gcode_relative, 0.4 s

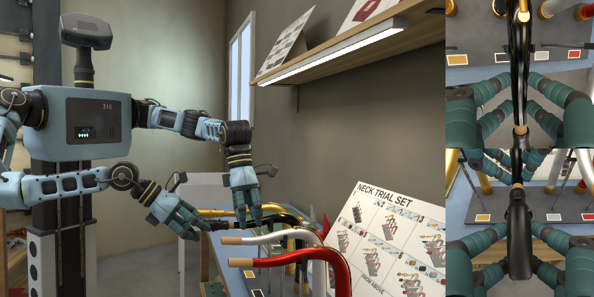R 589 -26 175, 58 55 -60, 69 -72 1, 18, tips 17 -18 129, 19 17 130, -19 6 125, -19 -4 125. L 671 58 193, 26 -8 -96, 65 -72 24, 12, tips 19 14 130, 19 -15 131, -19 -13 130, -19 13 130. Base. Camera 1101 -616 427, -60 79 -7, 80 61 1

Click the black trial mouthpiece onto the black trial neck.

T1 G91 G1 X-12.1 Y-11.2 Z0.6 A0.0 B0.0 C0.0 S30.6
T1 M100 (thumb) -0.4 -25.9 8.4
T1 M100 (index) 0.0 34.2 14.6
T1 M100 (middle) 0.0 30.5 13.9
T1 M100 (ring) 0.0 -30.5 13.9
T2 G91 G1 X1.1 Y5.2 Z14.1 A0.0 B0.0 C0.0 S25.3
T2 M100 (thumb) -0.5 25.9 7.6
T2 M100 (index) 0.0 -34.4 13.5
T2 M100 (middle) 0.0 -34.5 13.6
T2 M100 (ring) 0.0 33.7 13.7
M100 (base) 0.1 0.1 0.0
